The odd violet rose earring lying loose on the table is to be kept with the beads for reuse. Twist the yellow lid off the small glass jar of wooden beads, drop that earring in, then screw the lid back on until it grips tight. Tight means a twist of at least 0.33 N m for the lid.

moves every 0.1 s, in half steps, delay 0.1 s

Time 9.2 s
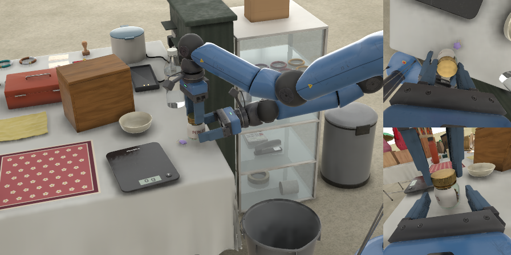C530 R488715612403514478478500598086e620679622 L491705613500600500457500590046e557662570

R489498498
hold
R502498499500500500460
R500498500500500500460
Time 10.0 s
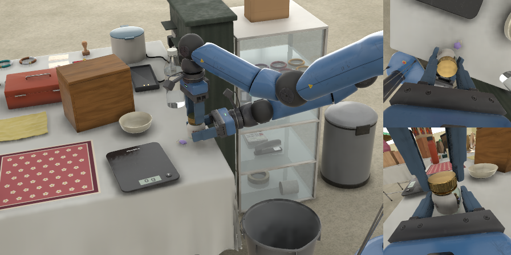C530 R486715611403514479478500598058e617676622 L491705612500600500457500590046e557662570

hold
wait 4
L500498500501482502500
L500498500501462502500
L500498500500438500500
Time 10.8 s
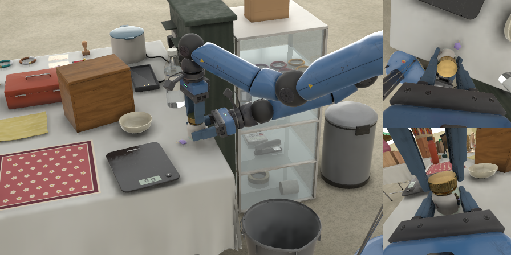C530 R486715611403514478478500598057e617676622 L491704612500600500449500586046e557662570

L500498500500418500500
L500498500500404500500
L500498500500396500500
L500498500498394501500
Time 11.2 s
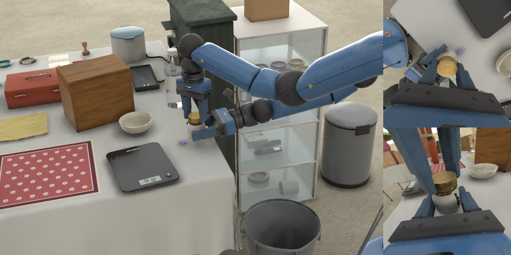C530 R486715611403514478478500598057e617676622 L491704612501600500411501547046e557662570

L500496500498392501500
L498496501501392502500
L498498501501392502500
L500498500500392500500
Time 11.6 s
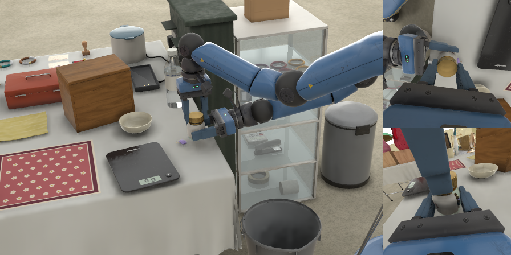C530 R486715611403514479478500598057e617676622 L491704612500600500410500457046e557662570

L498496501498394501500
L498496501498394501500
L500496500501392502500
L499496498501392502500
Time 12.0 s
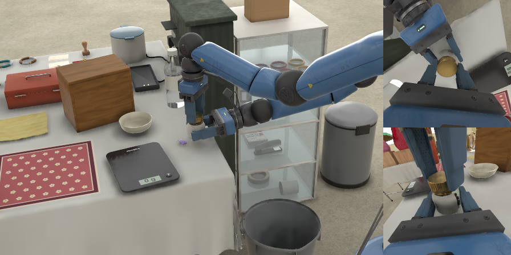C530 R486715611403514479478501598057e617676622 L491704613501600500461500408046e557662571

L499496498500394500500
R503500501 L497496499500392500500
L498498501500392500500
L500496500500392500500
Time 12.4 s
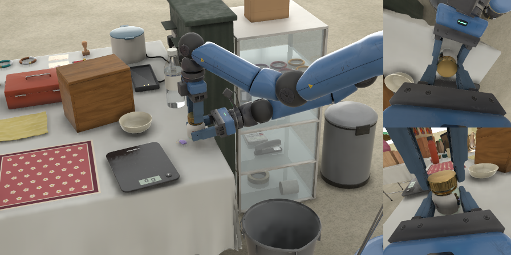C530 R486715611403514478478500598057e617676622 L491704612500600500542500409046e557662570

L500496500498392501500
L500496500500392500500
L499496498500392500500
L499496498500392500500
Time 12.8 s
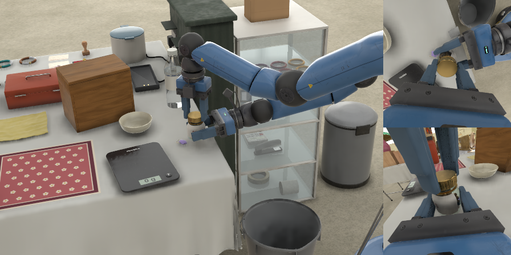C530 R486715611403514478478500598057e617676622 L491704613500600500598500480046e557662570

L499496498500396500500
L500496500500408500500
L500494500500426500500
L502488499500454500500
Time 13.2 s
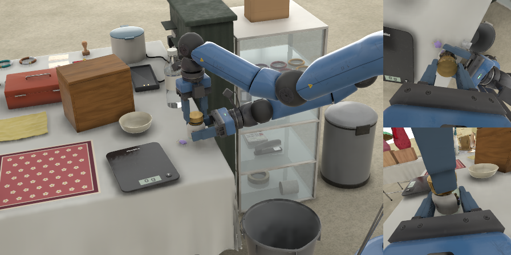C530 R486715611403514479478500598057e617676622 L491704613500600500586500551046e557661570

L502488499498478501500
L502492499498492501500
L500496500500498500500
hold
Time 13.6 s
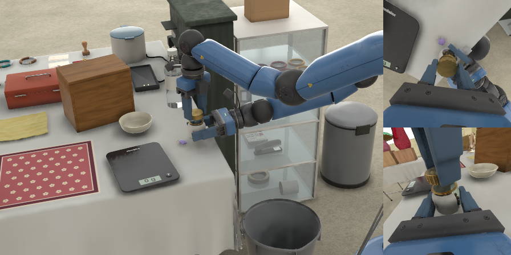C530 R486715611403514479478500598057e617677622 L491701612500600500576500565046e557661571

hold
L499484491500504500500
R499498503 L495470479500514500500
R499498520500504500500 L482478449500542500500
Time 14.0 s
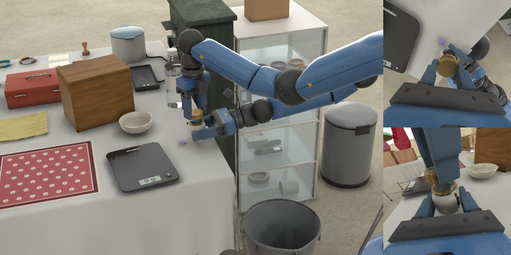C530 R486715611403514479478500598057e617676622 L491699611500600500578500563046e556661570

R500498542500508500500 L471498420500570500500
R502498569500510500500 L471534416500584500500
R503500593500512500500 L474568431500590500500
R504500604500514500500 L484590455500594500500
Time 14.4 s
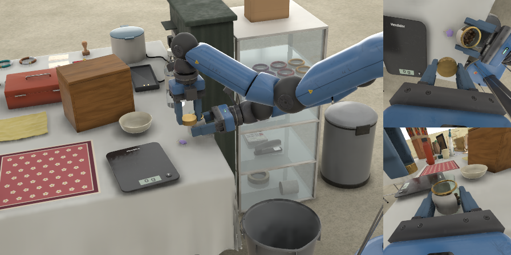C530 R486715623402514485484500599057e618677627 L485703595500600500599500513046e555665561

R505498599500514500500 L492596478498592501500
R506498579500512500500 L498582490498588501500
R505498553500510500500 L499560496500580500500
R503498525 L501540497501552502500
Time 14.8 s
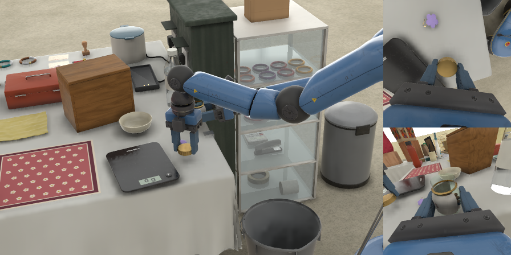C530 R487715642401514493493500600057e618677632 L483721590500600500589499454046e556668559

L502524499501524502500
L500510500
hold
hold
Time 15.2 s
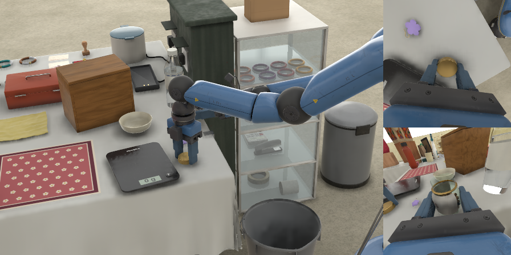C530 R488715645401514495495500600057e618676633 L483726590500600500574500433046e556668558

hold
hold
L502506499500500500515
hold
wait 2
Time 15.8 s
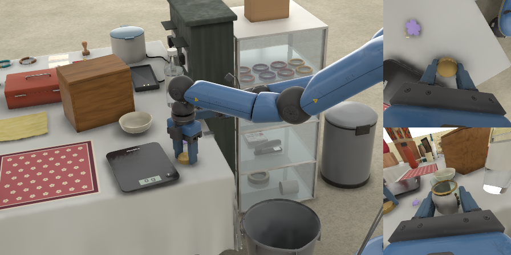C530 R488715645401514495495500600057e618676633 L483726590500600500574500433046e556668558

hold
hold
R500498500 L501498502
L500482500498504501500
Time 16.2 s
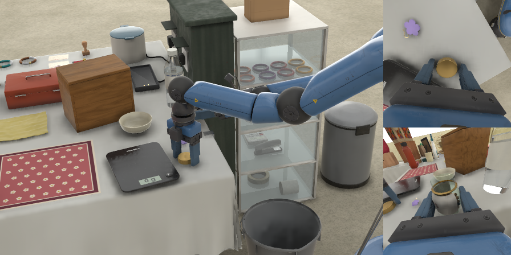C530 R488715645401514495495500600057e618676633 L483727590500600500574500433061e556668558

L499462506497516502477
L497452531496548505500
L495454559496576508500
L493476585497588507500
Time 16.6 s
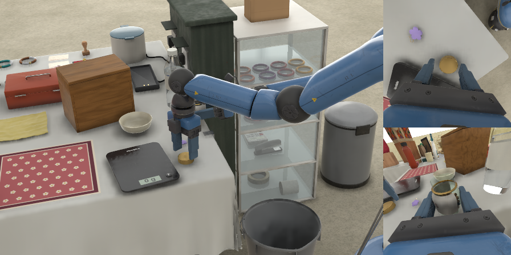C530 R487715645401514495495500600057e618676633 L483721593498600498560500420061e556667560

L491500596497588507500
L491506579500574507500
L496504554501554504500
L498502526501530504500
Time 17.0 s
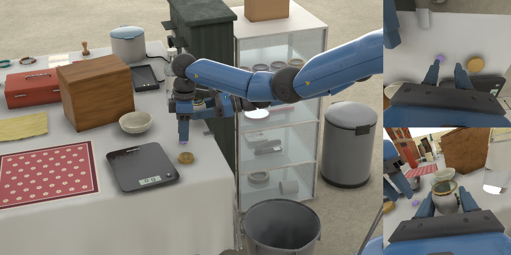C530 R487715645401514495495500600057e618676633 L481719613492600500496500400038e554656572

hold
L500500500
hold
hold
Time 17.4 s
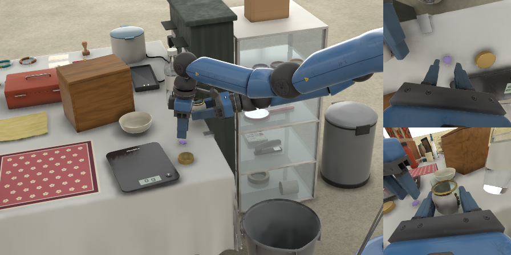C530 R488715645401514495495500600057e618676633 L480719615490599501488500401038e554657572

L502520499
L502538499
L502536499
L500524500
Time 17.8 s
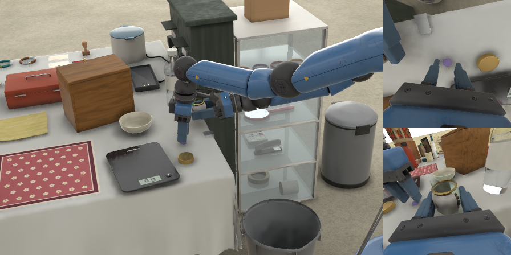C530 R488715645401514495495500600057e618676633 L481724615490600501488500401038e553656572

L500512500
hold
hold
L500500500500500500497
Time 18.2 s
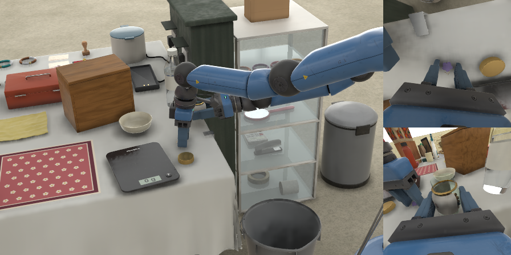C530 R488715645401514495495500600057e618676633 L480727615490599501488500401038e553655572

L500500500500500500496
hold
hold
L502500499500500500497
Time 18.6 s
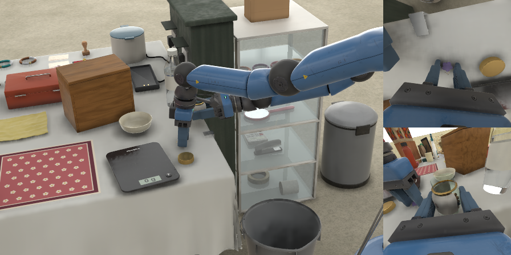C530 R488715645401514495495500600057e618676633 L480727615490600501488500401034e553655572

hold
L500500500500498500497
hold
L500500500500500500497
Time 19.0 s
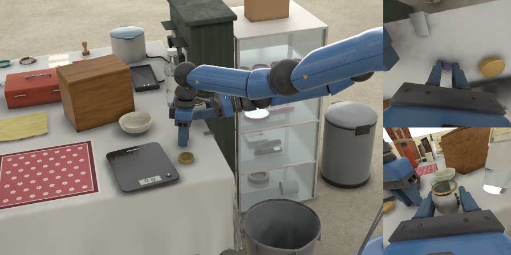C530 R488715645401514495495500600057e618676633 L481727615490600501489500401028e553655573

hold
L500500500500500500497
hold
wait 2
L500486500499500498500
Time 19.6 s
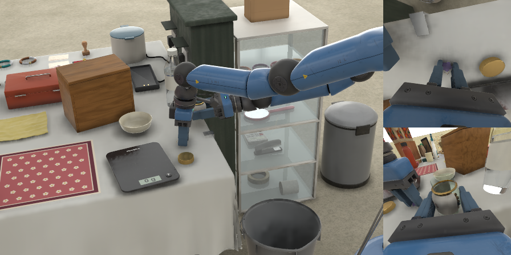C530 R488715645401514495495500600057e618676633 L481727615490600501489500401024e553655573

R499498496 L499468498501498497500
R500498478500496500500 L501440497501490497500
R499498457500492500500 L503418493499480496500
R497498429500490500500 L502400489499474496500
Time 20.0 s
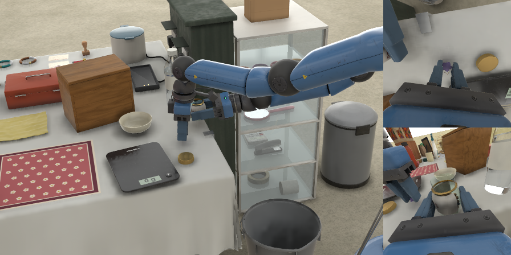C530 R487715643401514494494500600057e618677632 L480719615492600501492500400024e553655572

R497498407500488500500 L510398486501470494500
R497498397500486500500 L535426490501468494500
R498500402500486500500 L555458496501466494500
R498498423500488500500 L552490501500468493500
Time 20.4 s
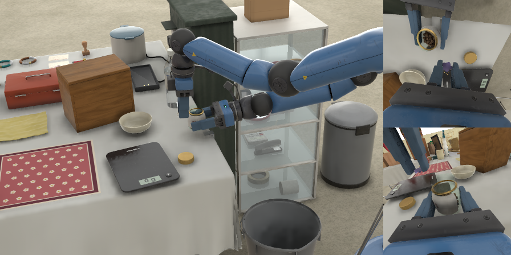C530 R486715621402515484484500599057e618677624 L485699613496600500517501402024e555659571

R501498448500490500500 L534510503500472493500
R501500473 L517520503499482496500
L506518501501492497500
L504512499
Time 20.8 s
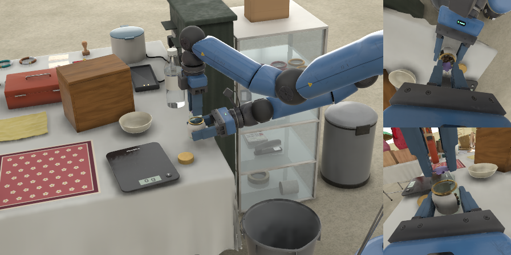C530 R486715611403515478478500598057e617677622 L492700613499600500534500406024e557661571

hold
hold
hold
hold
